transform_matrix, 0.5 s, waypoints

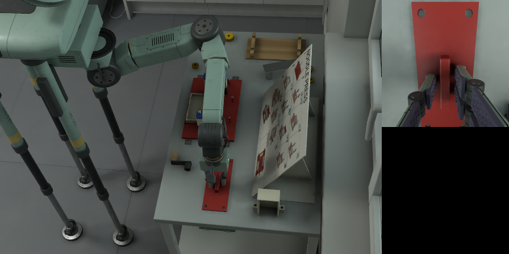R 623 -278 26, 0 0 -100, -100 1 0, 25. Base. Camera 840 -1179 1560, -17 57 -80, 98 15 -11
matrix: -0.006 -1.000 0.004 0.623 -1.000 0.006 0.000 -0.278 -0.001 -0.004 -1.000 0.026; gripper: 0.025
base: 0.000 0.000 0.000

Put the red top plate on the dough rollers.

matrix: -0.008 -1.000 0.004 0.623 -1.000 0.008 0.001 -0.278 -0.001 -0.004 -1.000 0.026; gripper: 0.000
